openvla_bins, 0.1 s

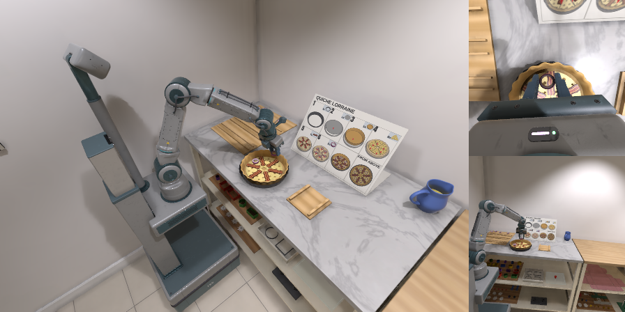R 194 -23 1135, 32 57 76, 64 46 -62, 32. Base. Camera 820, -10 -75 -65

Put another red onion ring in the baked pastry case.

125 140 116 128 128 129 68 128 128 128
